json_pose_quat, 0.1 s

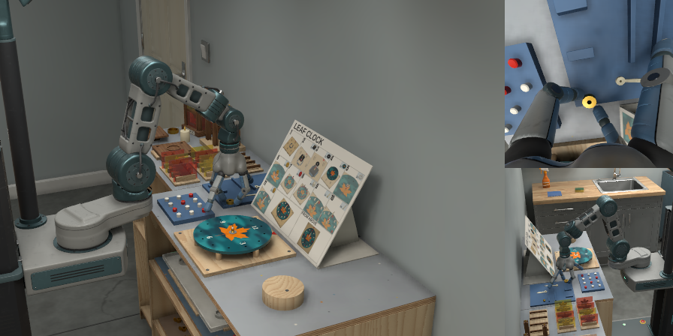R 528 96 17, 0 0 -100, 59 -81 0, 29, tips 0 -24 157, 124 0 138, 0 24 158, -124 0 138. Base. Camera -140 -1639 871, 37 85 -38, 92 -39 0
{"arm": {"position": [0.528, 0.096, 0.017], "rotation": [0.002, -0.951, -0.310, 0.001], "gripper": 0.029, "thumb": [0.000, -0.024, 0.157], "index": [0.124, 0.000, 0.138], "middle": [0.000, 0.024, 0.158], "ring": [-0.124, 0.000, 0.138]}, "base": [0.000, 0.000, 0.000]}

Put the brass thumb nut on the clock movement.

{"arm": {"position": [0.529, 0.096, 0.016], "rotation": [0.001, -0.951, -0.310, 0.000], "gripper": 0.020, "thumb": [0.000, -0.020, 0.158], "index": [0.125, 0.000, 0.138], "middle": [0.000, 0.018, 0.158]}}
